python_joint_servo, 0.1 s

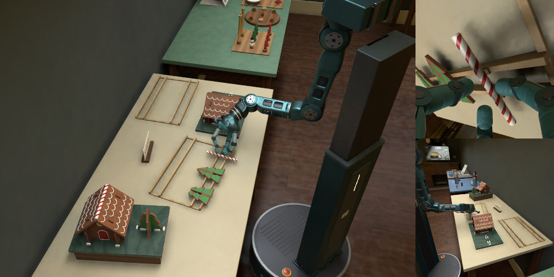R joints -30 -2 90 64 -54 141, 290 326 44, -32 56 -77, -56 -76 -32, 29, tips 0 -23 153, 19 11 153, -20 11 153. Torso joints 812. Base. Camera -675 1157 1284, 58 -45 -68, -61 -79 0
arm.servo_j([-0.531, -0.035, 1.562, 1.119, -0.950, 2.456])
arm.gripper.move(0.029)
arm.move_thumb(0.000, -0.023, 0.153)
arm.move_index(0.019, 0.011, 0.153)
arm.move_middle(-0.020, 0.011, 0.153)
torso.move(0.812)
base.move(0.000, 0.000, 0.000)

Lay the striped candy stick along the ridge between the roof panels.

arm.servo_j([-0.557, -0.031, 1.519, 1.139, -0.908, 2.424])
arm.move_index(0.020, 0.012, 0.153)
arm.move_middle(-0.020, 0.012, 0.153)
base.move(0.000, 0.000, 0.001)
